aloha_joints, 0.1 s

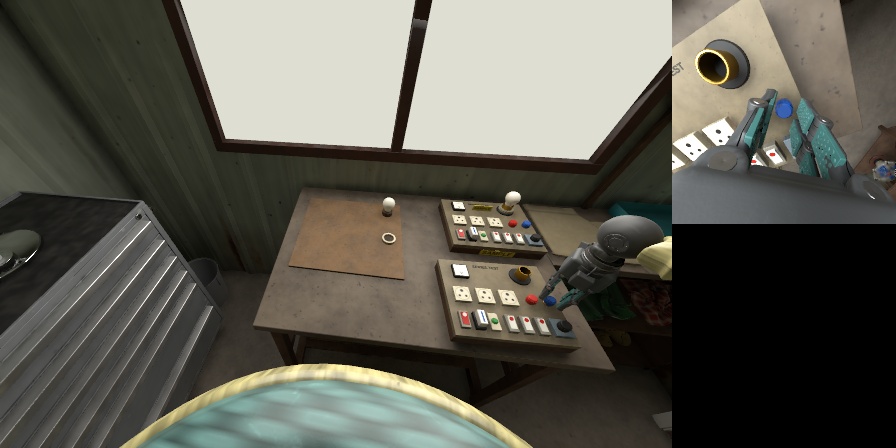R joints 118 85 52 119 87 80 72, 561 -506 89, 0 0 -100, -62 -78 0, 29. Torso joints 640. Base. Camera 131 13 691, 70 12 -71, 17 -99 0
[2.059, 1.481, 0.914, 2.081, 1.522, 1.403, 1.259, 0.26, 0.640, 0.000, 0.000, 0.000]

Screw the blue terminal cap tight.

[2.069, 1.481, 0.903, 2.079, 1.524, 1.401, 0.826, 0.27, 0.640, 0.000, 0.000, 0.000]
